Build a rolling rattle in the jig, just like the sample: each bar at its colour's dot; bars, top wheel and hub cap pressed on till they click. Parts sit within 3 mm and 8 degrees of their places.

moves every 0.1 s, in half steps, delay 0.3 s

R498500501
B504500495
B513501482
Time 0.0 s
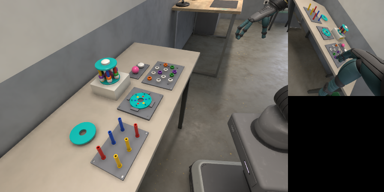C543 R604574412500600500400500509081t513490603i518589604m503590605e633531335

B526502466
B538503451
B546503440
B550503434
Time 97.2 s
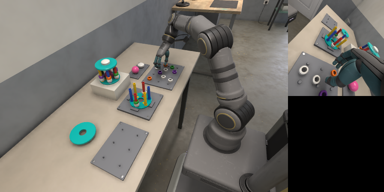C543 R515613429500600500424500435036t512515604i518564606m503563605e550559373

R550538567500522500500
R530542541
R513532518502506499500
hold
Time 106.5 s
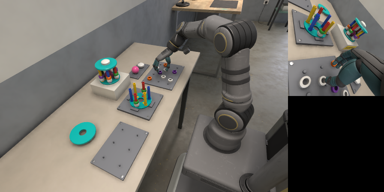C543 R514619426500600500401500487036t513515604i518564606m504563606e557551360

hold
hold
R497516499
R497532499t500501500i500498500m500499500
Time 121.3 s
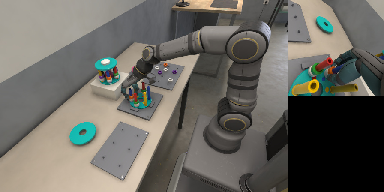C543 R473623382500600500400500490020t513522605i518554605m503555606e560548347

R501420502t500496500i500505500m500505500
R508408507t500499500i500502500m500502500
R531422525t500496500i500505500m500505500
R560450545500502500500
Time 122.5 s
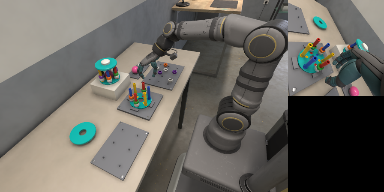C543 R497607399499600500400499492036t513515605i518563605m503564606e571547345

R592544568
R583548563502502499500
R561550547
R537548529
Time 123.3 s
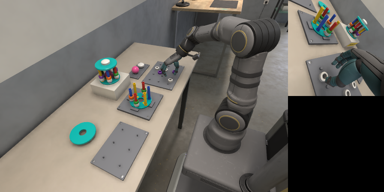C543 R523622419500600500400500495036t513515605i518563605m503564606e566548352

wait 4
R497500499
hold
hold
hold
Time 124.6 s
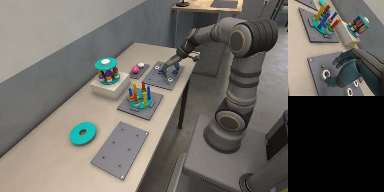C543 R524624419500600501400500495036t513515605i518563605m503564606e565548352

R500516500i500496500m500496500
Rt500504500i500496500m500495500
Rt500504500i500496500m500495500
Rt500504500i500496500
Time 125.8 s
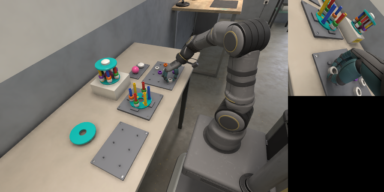C543 R524631419500600501400500495020t513524604i518556605m503556605e563549355

R431428419500496500500t501505499i500498499
R425434411500496500500t501506498
R420436407500496500500t501508498i500495499m500496499
R418444406498496501500
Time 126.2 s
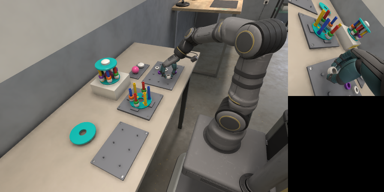C543 R519619413500600500400500494020t513523605i518555605m503555606e569548348

R414454403498496501500
R423474412m501495498
R441502432
R463516457
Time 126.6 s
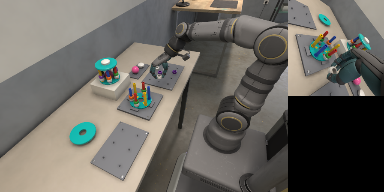C543 R506608398501600500400501492018t513524604i518554605m503555606e578548341

R482516480t500507499i499497500m500496499
R492508493500498500500
Ri500497499
Rt499507498
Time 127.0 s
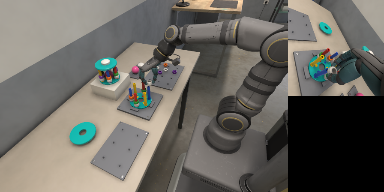C543 R495607385501600500400501491018t513524605i518554605m503555606e579548340

hold
hold
R499500503
R499502503
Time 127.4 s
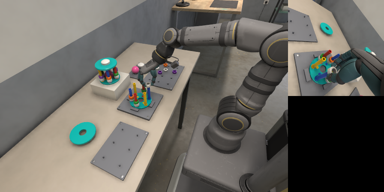C543 R494608383501600500400501490018t513523605i518554605m503555606e579548340

R499508503
R501512502
R501520502
R501530502
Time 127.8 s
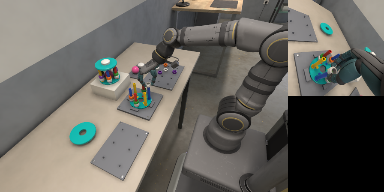C543 R494608384501600500401501490018t513523605i518554605m503555606e579548340

R499550503
R499568503
R498578501
R500572500
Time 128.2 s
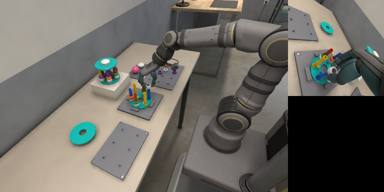C543 R494611384501600500400501490018t513523605i518554605m503555606e578548340

R500550500
Rt500508498i499497499m501496498
R501508502
hold
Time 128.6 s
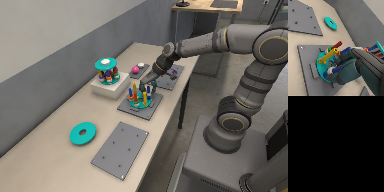C543 R494623384501600500401501490018t513523605i518554605m503555606e575548342

hold
Rt500506499m500497499
R498502501t500502500i500499500m500499500
Rt500499500i500501500m500501500
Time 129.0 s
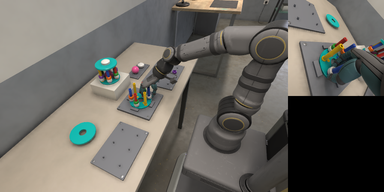C543 R494626384501600500401501490019t513523605i518554605m503555606e574547343

R498498501t500499500i500502500
R501474502t500498500i500502500m500502500
R501446502t500498500i500503500m500503500
R501414502t500495500i500506500m500506500
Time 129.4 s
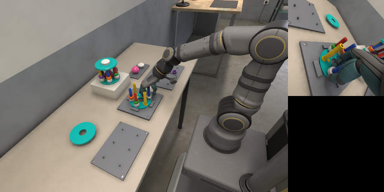C543 R494626384501600500401501490021t513522605i518555605m503556606e574547343

R499398503500504500500t500499500i500502500m500502500
R505406515500518500500t500495500i500505500m500505500
R510432533500532500500
R518466555500542500500m500503499
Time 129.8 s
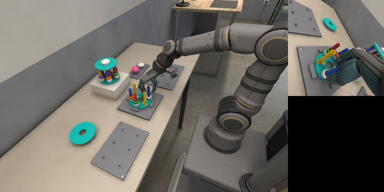C543 R494617384500600500401500490028t513519605i518560605m503560606e576548342

R525492574500546500500
R531506587500546500500
R533514593500546500500
R533516593500546500500
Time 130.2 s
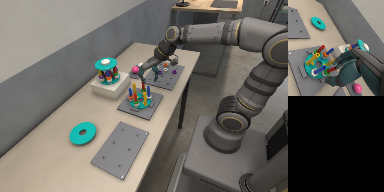C543 R496606390500600500400500508035t513516605i518563605m503563605e580548339

R533518593500546500500
R532518591500546500500
R530518592502546499500
R533518593502546499500
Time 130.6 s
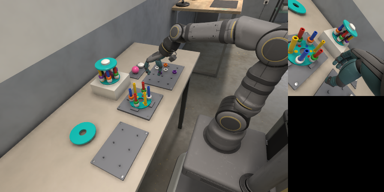C543 R502608405500600499406500535036t513515605i518563605m503563605e577548340

R533518593502546499500
R533518593502546499500
R530516592502548499500
R530518592502546499500
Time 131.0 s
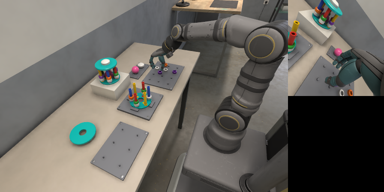C543 R507611421500600499419501559036t513515605i518563605m503563605e572547344

R532518591500546500500
R533518593503546501500
R533518593503546501500
R531520589502546499500
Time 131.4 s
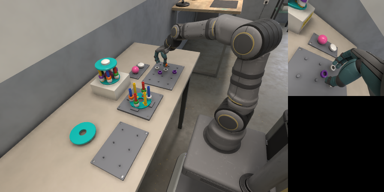C543 R512614437500600499439501579036t513515605i518563605m503563605e566548350

R529524583502544499500
R522534563502534499500
R514540540502520499500
R506532519500510500500
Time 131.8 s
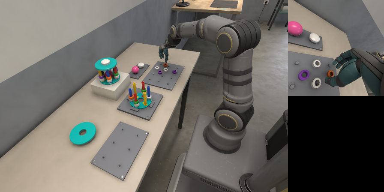C543 R518617452500600499463501593036t513515605i518563605m503563605e559550358

hold
hold
hold
R500516500
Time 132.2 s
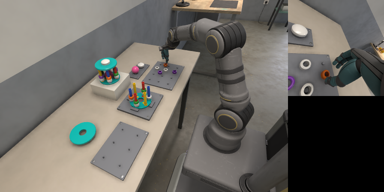C543 R520623459500600500475500597036t513515605i518563605m503563605e553553363

R500532500t500502499i500498500m500498500
R500544500t500506499m500499500
R500542500t500504500m500499500
R500528500t500504500i500495500m500494500
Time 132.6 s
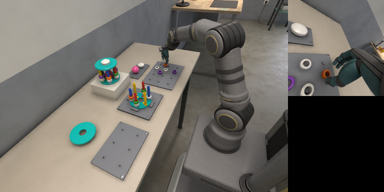C543 R520625459500600500475500597036t513515605i518563605m503563605e553554364

R500516500t500503500i500495500m500490500
Rt500504500i500495500m500496500
Rt500504500i500495500m500495500
Ri500495500
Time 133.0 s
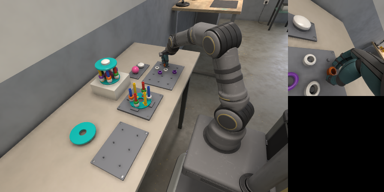C543 R520631459500600500475500597027t513520604i518560605m503560605e552555365

Ri500498500m500499500
Rt500506498i500497498m500499499
Ri500498499
R497486499500496500500t501508498i500495499m500496499
R497462497500492500500t501506499i500496499
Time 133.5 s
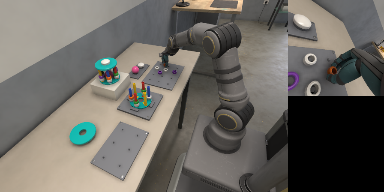C543 R520631459500600500475500597020t513522605i518555606m503555605e552555366

R493444485500480500500t500504499
R488442464500468500500i499497499
R479450439500458500500t500505499m500498500
R471462421500454500500
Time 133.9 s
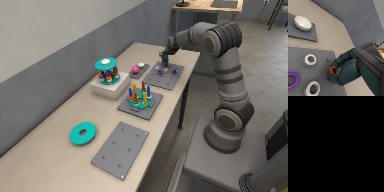C543 R520629459500600500473500596019t513523604i518555605m503555605e552554365

R466468410500452500500t500507499
R466472406500450500500i500496500m501497499
R466474406500450500500t501508498i500496499
R466474406498450501500
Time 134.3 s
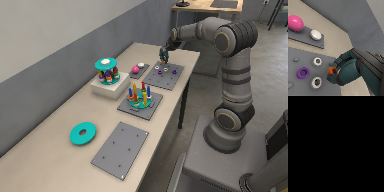C543 R517620451500600500453500588020t513522604i517555605m503554606e559551359

R465474404498450501500
R463474405498452501500m500496498
R463474405497452499500
R463474405497450499500
